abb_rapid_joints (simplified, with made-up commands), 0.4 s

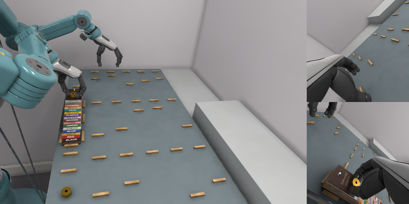R joints 55 -11 -95 93 15 -108 105, 332 120 84, 0 -1 -100, 99 -15 1, 20, tips 15 30 124, 24 66 125, 5 65 125. L joints 12 31 2 107 29 -76 8, 483 359 103, 0 -1 -100, -100 0 0, 66, tips 15 -7 124, 21 -87 126, 4 -87 125. Torso joints 363. Base. Camera 413 -629 512, 26 81 -52, 97 -24 10
T_ROB_R: MoveAbsJ [55.0,-11.1,-95.3,92.7,15.3,-107.6,105.2], v10, fine, tool0;
T_ROB_R: g_MoveTo 20.3;
T_ROB_R: Set_thumb [15.0,30.3,124.2];
T_ROB_R: Set_index [23.6,66.1,125.1];
T_ROB_R: Set_middle [5.4,65.0,125.1];
T_ROB_L: MoveAbsJ [12.4,30.8,1.8,107.4,28.6,-76.5,7.8], v10, fine, tool0;
T_ROB_L: g_MoveTo 65.5;
T_ROB_L: Set_thumb [15.1,-6.5,124.3];
T_ROB_L: Set_index [21.0,-87.2,125.6];
T_ROB_L: Set_middle [4.3,-87.0,125.5];
Set_torso [362.6];
Set_base [0.0,0.0,0.0];

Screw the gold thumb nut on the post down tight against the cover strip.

T_ROB_R: MoveAbsJ [58.1,5.1,-93.8,105.8,20.0,-75.2,62.4], v200, fine, tool0;
T_ROB_R: g_MoveTo 25.5;
T_ROB_R: Set_thumb [15.0,27.3,124.2];
T_ROB_R: Set_index [23.7,68.0,125.1];
T_ROB_R: Set_middle [5.4,68.0,125.1];
T_ROB_L: g_MoveTo 65.4;
T_ROB_L: Set_thumb [14.9,-6.5,124.2];
T_ROB_L: Set_index [20.9,-87.4,125.6];
T_ROB_L: Set_middle [4.4,-86.8,125.5];
Set_base [0.1,-0.1,0.0];
